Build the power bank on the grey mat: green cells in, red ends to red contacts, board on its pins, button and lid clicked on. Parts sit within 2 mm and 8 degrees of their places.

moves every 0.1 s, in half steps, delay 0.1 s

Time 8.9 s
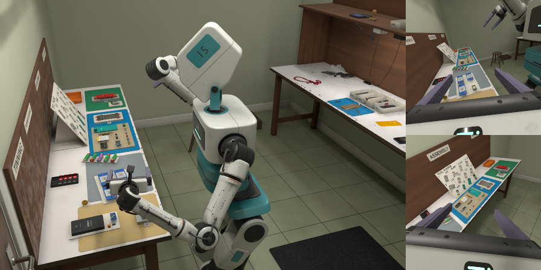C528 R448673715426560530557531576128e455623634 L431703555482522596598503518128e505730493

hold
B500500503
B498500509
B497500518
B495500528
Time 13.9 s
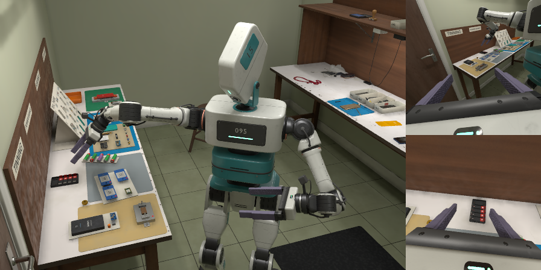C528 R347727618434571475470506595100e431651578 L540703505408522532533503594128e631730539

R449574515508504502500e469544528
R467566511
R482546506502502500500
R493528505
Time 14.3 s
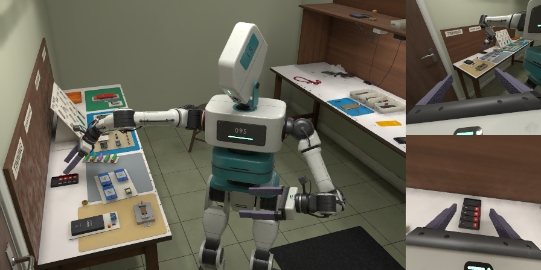C528 R336744622434572479471501596100e424661585 L540703506408522532533503594128e631730539

R500512500502500500500
hold
R500500500
hold
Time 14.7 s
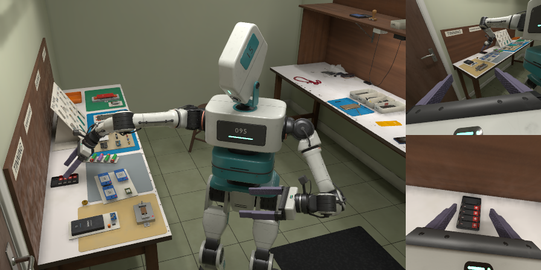C528 R335748622434572480471500596100e423663585 L540703506408522532533503594128e631730539

hold
hold
R495502495
R490506491
R485516486
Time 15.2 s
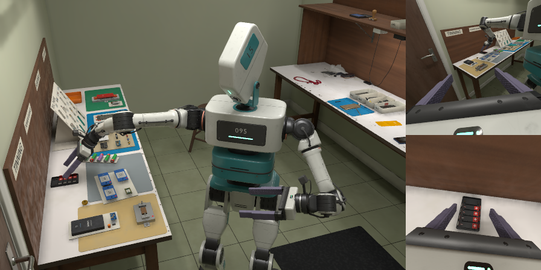C528 R334748621433572480471500596100e423664585 L540703506408522532533503594128e631730539

R483526486
R486530489
R493530494
R498526498
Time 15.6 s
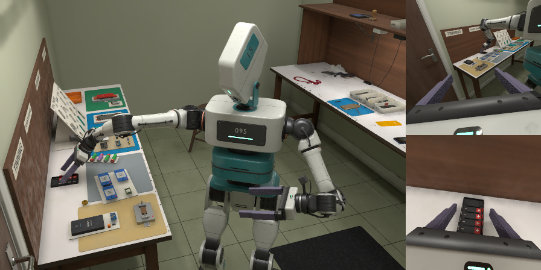C528 R331754619434572480471500596100e422667586 L540703506408522532533503594128e631730539

R500522498
R500514500
R500508500500500498500
R500504500
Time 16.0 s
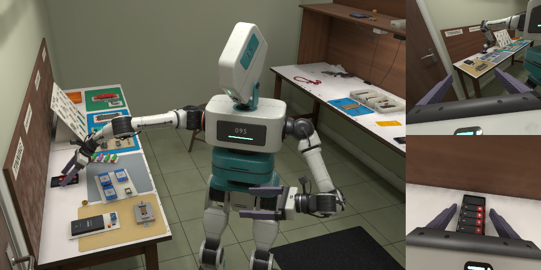C528 R331758619434572480471500596100e421670587 L540703506408522532533503594128e631730539

hold
hold
R500500500500500500466
hold
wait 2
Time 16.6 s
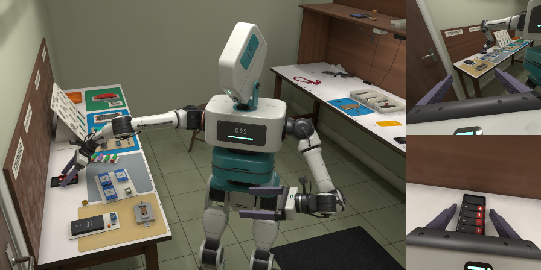C528 R331758619434573480471500596099e421670587 L540703506408522532533503594128e631730539

hold
hold
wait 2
R502486500
R507472504
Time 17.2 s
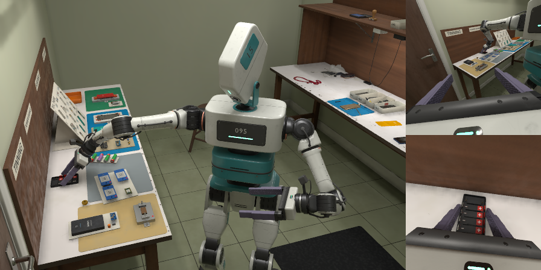C528 R331758619434573480471500596077e421670587 L540703506408522532533503594128e631730539

R531460517e508468494
R556454531
R577458542
R587470549500498500500
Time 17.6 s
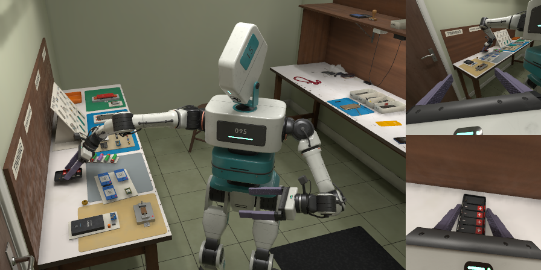C528 R338750623434573481472500596077e423664585 L540703506408522532533503594128e631730539

R593480550
R595484552498498500500
R597488553
R596492555500498500500
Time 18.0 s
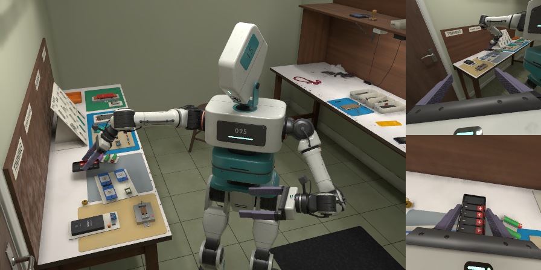C528 R358745633434572480471500596077e424660585 L540703506408522532533503594128e631730539

R597496553
R596500555
R596504555
R596510555
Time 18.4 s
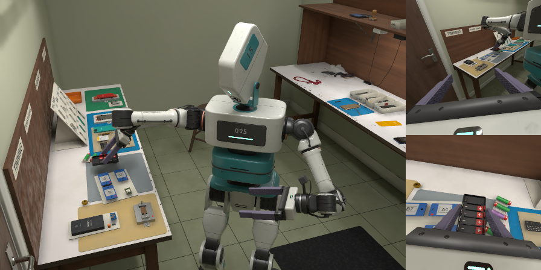C528 R379743645434572479470500595077e420662591 L540703505408522532533503594128e631730539

R595518552500498500500
R587528549
R567542538
R546550525
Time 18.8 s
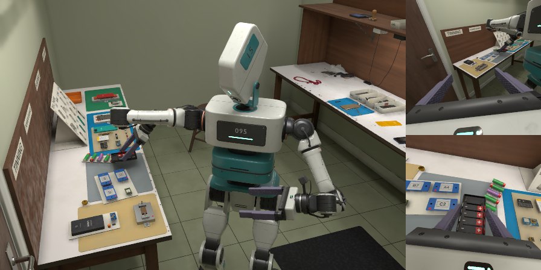C528 R400747657434572479469499595077e414669609 L540703506408522532533503594128e631730539

R522542511
R507528504
R502518500
R500512500
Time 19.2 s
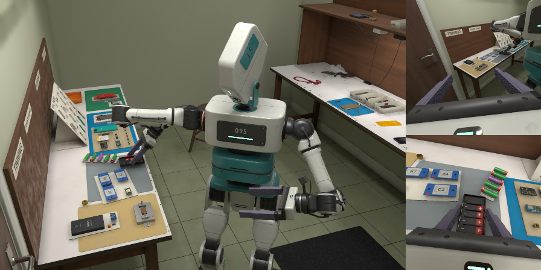C528 R406756660434572479469500595077e413672620 L540703506408522532533503594128e631730539

R500508500
R500506500
hold
R502504500
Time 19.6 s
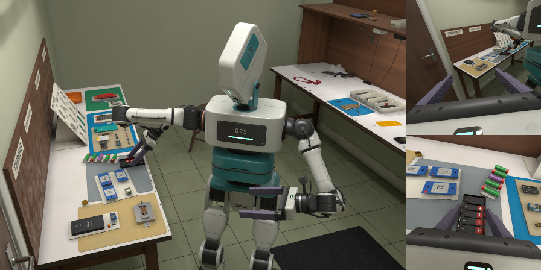C528 R406758660434572479469500595077e413672621 L540703505408522532533503594128e631730539

hold
hold
R500502500
R500500500500500500517
hold
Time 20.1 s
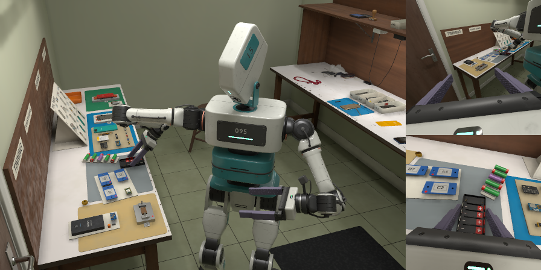C528 R406758660434572479469500595077e413672621 L540703506408522532533503594128e631730539

hold
hold
hold
hold
R500488500
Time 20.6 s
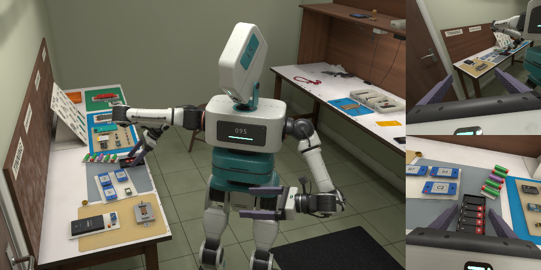C528 R406758660434572479469500595094e413672621 L540703506408522532533503594128e631730539

R496474501500502500486
R481458504500506500500
R461446508500512500500
R435448514500520502500
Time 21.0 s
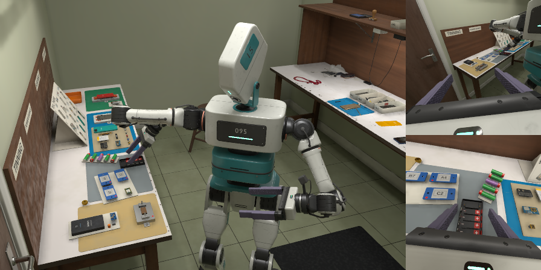C528 R403751661433572481472500596093e413671617 L540703506408522532533503594128e631730539

R414460517499528504500
R403474519501532504500
R405488519501532504500e517470451
R420504517501526506500
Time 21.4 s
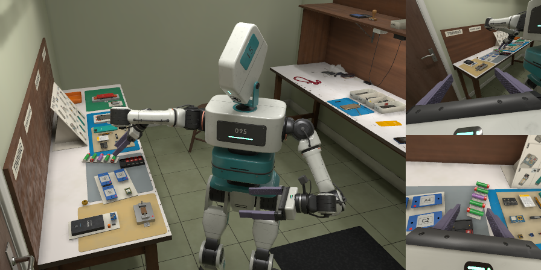C528 R384743664430571495493500600080e416666602 L540703505408522532533503594128e631730539

R440516513501520506500
R465522509500512502500
R487520503500506500500
hold
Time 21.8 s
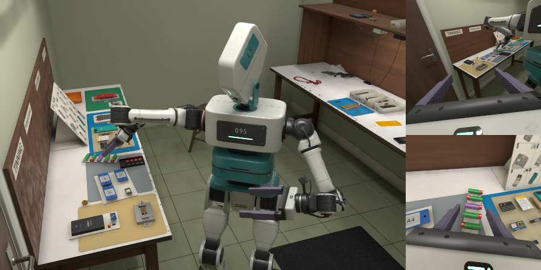C528 R373746667428569504505500600080e418663599 L540703505408522532533503594128e631730539

hold
hold
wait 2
R496508499
R494518499500502502500
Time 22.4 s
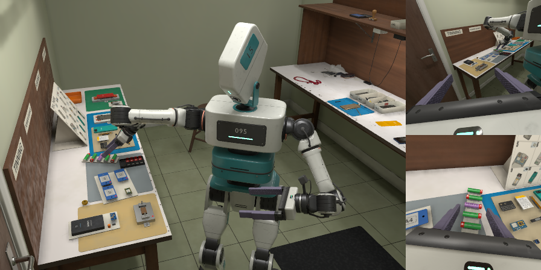C528 R373747667428569504506500600080e417663599 L540703506408522532533503594128e631730539

R496524501
R498524502
R498518500
R500510500
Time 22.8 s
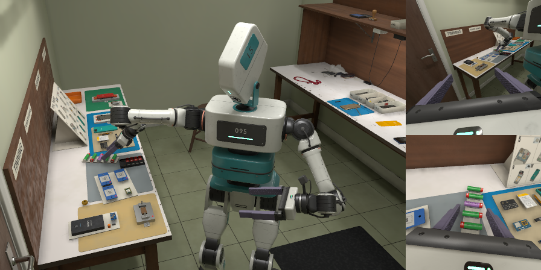C528 R372752667427568505507500600080e417664601 L540703506408522532533503594128e631730539

hold
R500502500
R500500500500500500473
R500500500
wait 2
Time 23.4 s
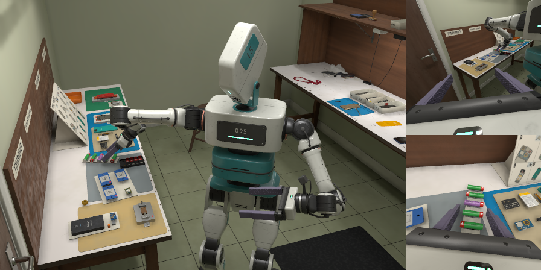C528 R372753667427568505507500600080e416665602 L540703506408522532533503594128e631730539

hold
hold
hold
hold
R500488500500500500490
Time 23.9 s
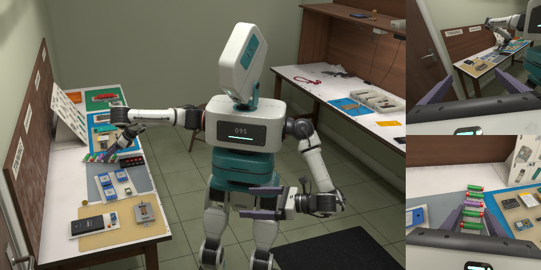C528 R372753667427568505507500600064e416665602 L540703506408522532533503594128e631730539

R504476499500498500500
R525462498500494498500
R546454496500488498500
R571460496501482496500
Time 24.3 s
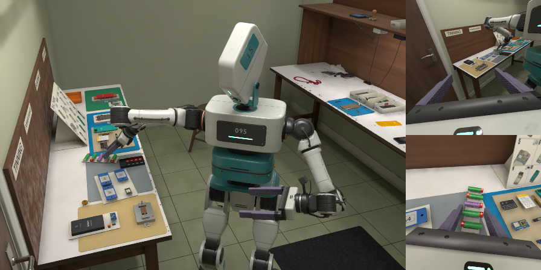C528 R375748667428569504505500600064e417664600 L540703506408522532533503594128e631730539

R591474496501478496500
R600488494499476496500
R600498492499474496500
R600506494498474498500
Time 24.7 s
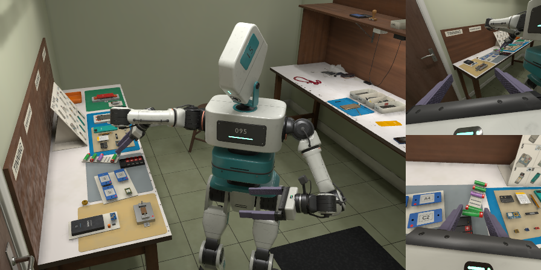C528 R393742665430571493490499599064e415667605 L540703506408522532533503594128e631730539

R596514493498476498500
R579524495500480498500
R558530497500484498500
R531528497
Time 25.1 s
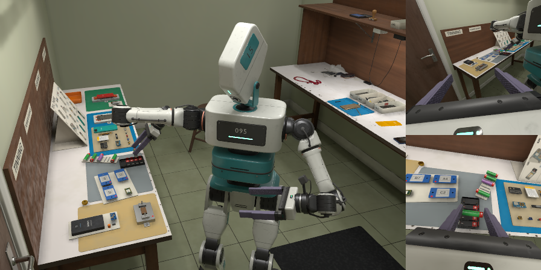C528 R413745664433572482473499596064e413672621 L540703506408522532533503594128e631730539

R511522498
R502514498
hold
hold
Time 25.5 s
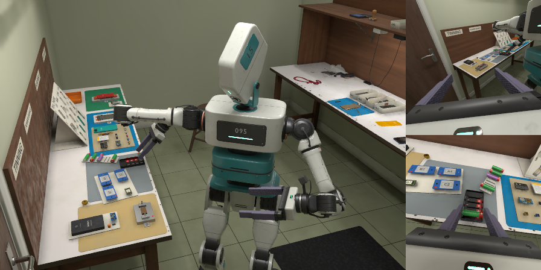C528 R417749663434572479469500595064e413674627 L540703505408522532533503594128e631730539

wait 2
R502502500
R503506503
R502510502
R500510500
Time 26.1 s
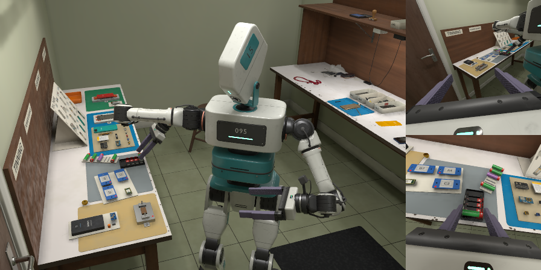C528 R418750664434572479469500595064e413674628 L540703505408522532533503594128e631730539

R500510500
R500512500
R500514500
R502516500
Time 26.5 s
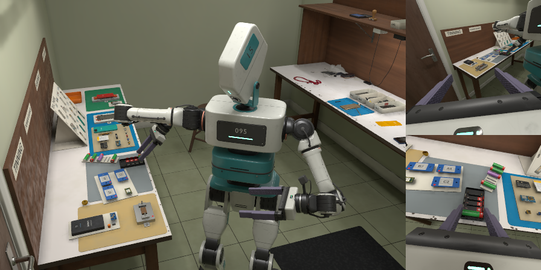C528 R418753664434572479469500595064e413674629 L540703506408522532533503594128e631730539

R502518500
R502520500
hold
hold
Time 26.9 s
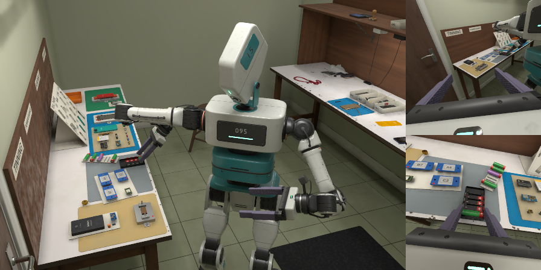C528 R418754664433571479469499595064e414674631 L541703505408522532533503594128e631730539

R502512500499500496500
hold
hold
R502506500
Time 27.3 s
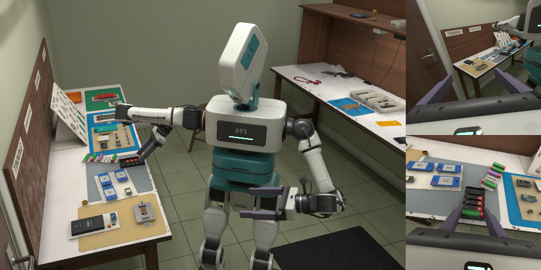C528 R418754664433571478469500595064e414675632 L541703505408522532533503594128e631730539

R500502500501500496512
R500500500
hold
hold
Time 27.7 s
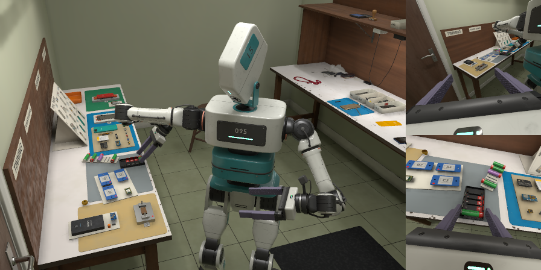C528 R418754664434572479469500595076e413674631 L540703506408522532533503594128e631730539

hold
hold
R500488500
R498474502495506497504
R490462500481526485500
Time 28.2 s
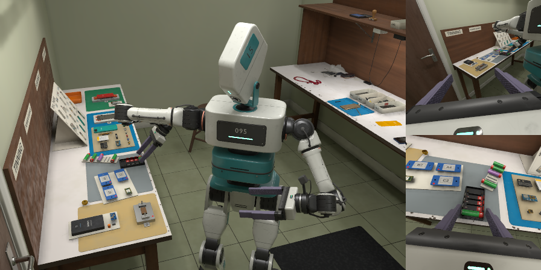C528 R418753664434572479469500595076e413674630 L540703506408522532533503594128e631730539

R482458500467546472500
R475466501457560464500e503464431
R471478502452572460500e507462440
R469486503454580461500e509470441
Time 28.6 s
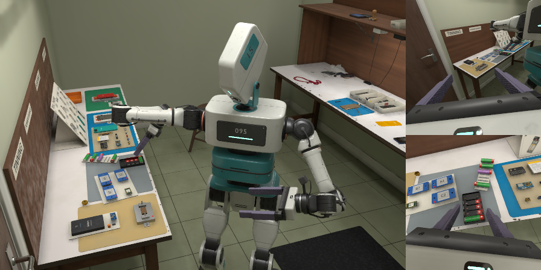C528 R414745664443579481502525597080e413669617 L540703505408522532533503594128e631730539

R470492504460584460500
R471494502464586461500
R471496502466586461500
R471498502469588464500
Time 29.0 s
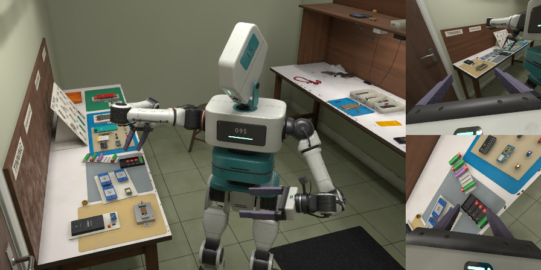C528 R407743664458589485565542564080e416664605 L540703505408522532533503594128e631730539

R470498504473592465500
R471500502479594465500
R471502502483594465500
R471504502487594468500e501514486
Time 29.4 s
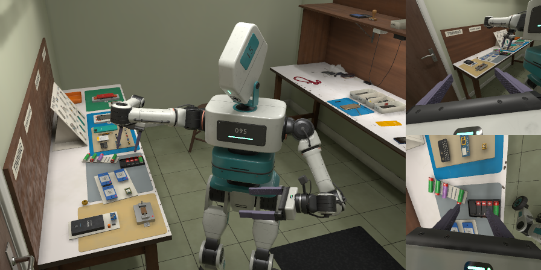C528 R401742665475596489597525498080e418661599 L540703506408522532533503594128e631730539

R472504504491596469500
R472504504496596470500
R471506502500596471500
R471508502504596474500
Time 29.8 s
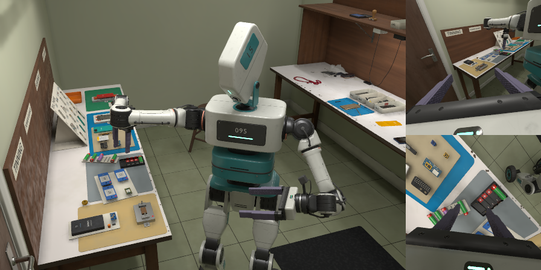C528 R395743666493600494574501432080e418664598 L540703506408522532533503594128e631730539

R473512502508594475500
R477516503509582479500
R481518502510566484500
R489520502508542492500
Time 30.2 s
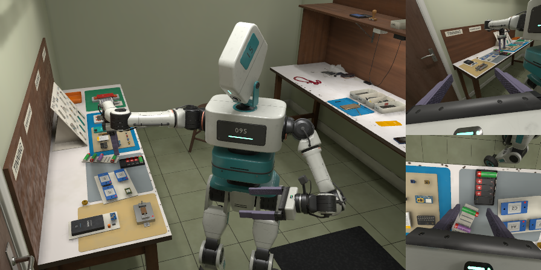C528 R389746666510600498514497401080e416669601 L540703506408522532533503594128e631730539

R494518499505520497500
R498510500
R500504500500502500500
hold
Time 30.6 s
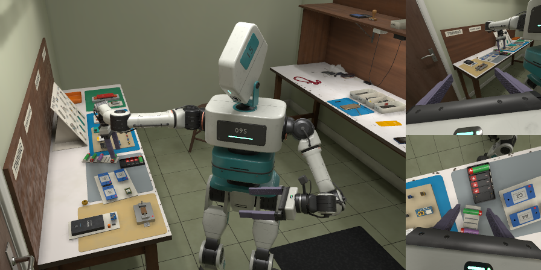C528 R387749666514599500494501400080e416671602 L540703505408522532533503594128e631730539

hold
hold
R498508500
R498516500
R500522500500502500500
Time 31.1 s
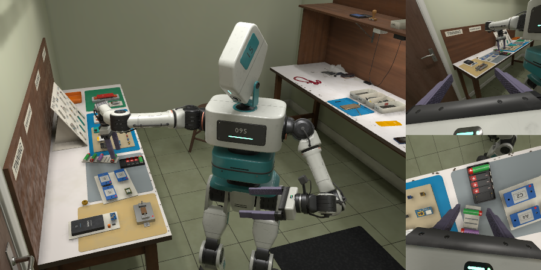C528 R387750666514599499493500400080e415671603 L540703506408522532533503594128e631730539

R500524500
R500518500
R500510500
R500504500
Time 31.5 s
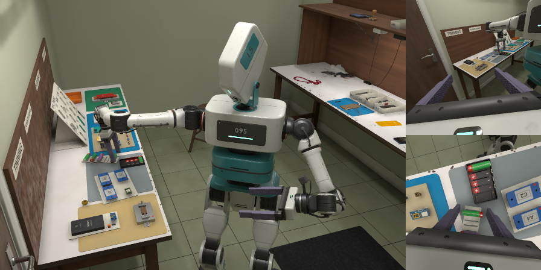C528 R387755666514599499492500400080e415672603 L540703506408522532533503594128e631730539

R500502500
R500500500500500500473
R500500500
hold
hold
